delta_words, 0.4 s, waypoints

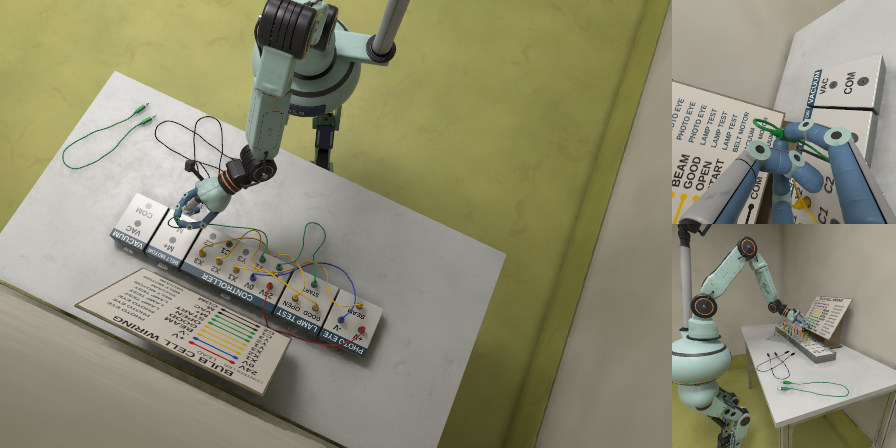R -241 1349 428, -77 45 -45, 34 89 31, 18, tips 0 28 99, 10 4 142, -12 2 142. Base. Camera 1531, 11 95 30, 99 -11 0

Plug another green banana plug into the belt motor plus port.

R left 54 down 39 away 2 tipaway 2 ccw 6 tipright 1 close 15t500500501i489496493m508500497 B500500500
